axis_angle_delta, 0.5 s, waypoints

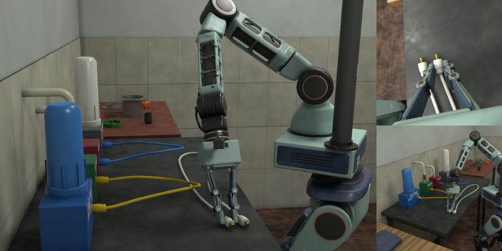R 129 437 864, -32 35 -88, 74 67 0, 19. Base. Camera -274 1444 1345, 44 -87 -23, -89 -45 1

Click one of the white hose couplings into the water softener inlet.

position: 4.8 -3.3 4.8; rotation: -0.80 -0.60 -0.07 0.8; gripper: 0.0
base: 0.0 0.0 0.0
